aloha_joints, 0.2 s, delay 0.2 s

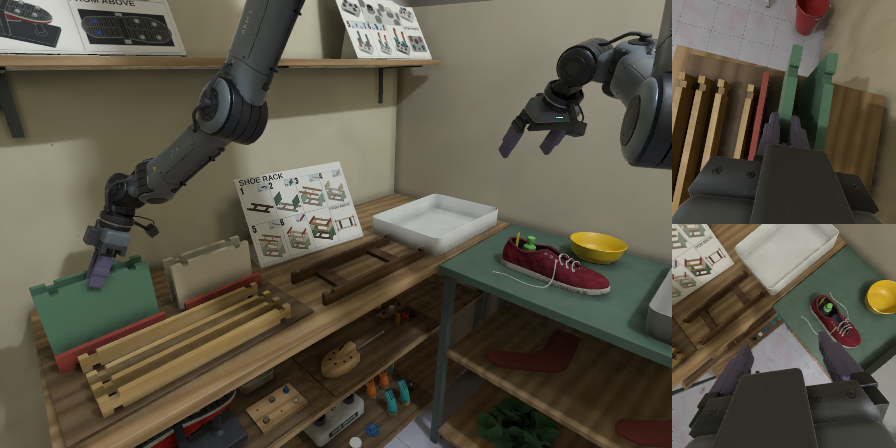R joints -29 -5 5 136 -59 -69 25, 329 -135 405, 49 28 -83, 50 -87 0, 94. L joints -15 18 69 51 20 -58 67, -95 741 165, -45 23 -86, 46 89 0, 16. Torso joints 779. Base. Camera -595 -2 565, 88 31 -37, 32 -95 -3
[-0.253, 0.312, 1.204, 0.895, 0.346, -1.015, 1.173, 0.17, -0.505, -0.082, 0.085, 2.380, -1.027, -1.204, 0.431, 1.00, 0.779, 0.000, 0.000, 0.000]

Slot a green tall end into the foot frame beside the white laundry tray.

[-0.268, 0.293, 1.206, 0.955, 0.356, -1.052, 1.159, 0.00, -0.506, -0.081, 0.084, 2.381, -1.025, -1.204, 0.430, 1.00, 0.779, 0.000, 0.000, 0.000]
